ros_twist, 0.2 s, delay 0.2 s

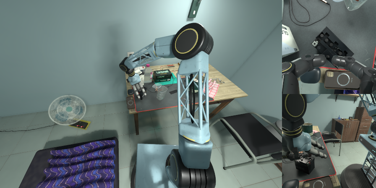R 668 243 861, 7 -34 -94, -96 -28 3, 11, tips 0 -18 158, 30 125 157, 0 16 160, -30 125 157. Base. Head 2 48. Camera 19 206 1498, 67 2 -74, 3 -100 0

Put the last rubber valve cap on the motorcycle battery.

twist: {linear: {x: 0.001, y: -0.005, z: -0.010}, angular: {x: 0.47, y: 0.14, z: 0.01}}
gripper: {position: 0.011}
thumb: {thumb_x: 0.000, thumb_y: 0.000, thumb_z: 0.000}
index: {index_x: 0.000, index_y: 0.000, index_z: 0.000}
middle: {middle_x: 0.000, middle_y: 0.000, middle_z: 0.000}
ring: {ring_x: 0.000, ring_y: 0.000, ring_z: 0.000}
cmd_vel: {linear: {x: 0.000, y: 0.000}, angular: {z: 0.00}}
head: {pan: 0.00, tilt: 0.00}
